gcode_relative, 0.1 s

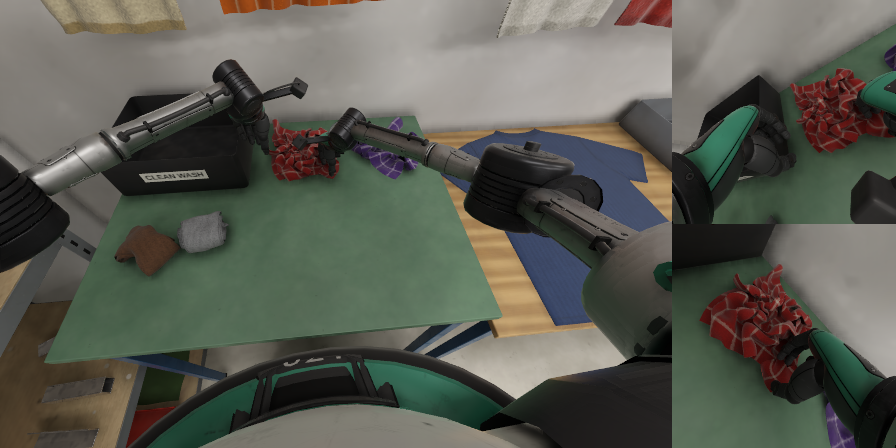R 648 -78 882, 0 0 -100, 99 15 0, 34, tips 15 22 124, 24 71 125, 6 71 125, -10 40 66, -22 39 60. L 629 81 995, 0 0 -100, -99 -16 0, 23, tips 15 -28 125, 21 -66 125, 4 -66 125, -12 -67 121, -28 -69 109. Base. Head -9 54. Camera 81 -11 1423, 56 -9 -83, -15 -99 0

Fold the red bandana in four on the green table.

T1 G91 G1 X0.0 Y0.0 Z0.0 A0.0 B0.0 C0.0 S33.8
T2 G91 G1 X0.0 Y0.0 Z0.0 A0.0 B0.0 C0.0 S23.8
